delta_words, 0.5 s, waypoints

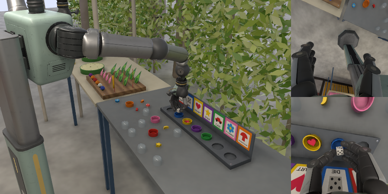R 177 713 1350, -4 100 2, -64 -4 76, 16, tips 0 -16 144, 23 12 146, 0 17 147, -23 12 146. L -446 321 1508, 0 100 -1, 69 -1 -73, 126, tips 0 76 145, 23 -74 147, 0 -74 147, -23 -74 147. Base. Camera 780, -1 43 90, 100 2 0

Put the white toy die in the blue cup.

R down 19 near 1 close 3t500501500i500500500m500499500r500500500 L right 0 B500500500
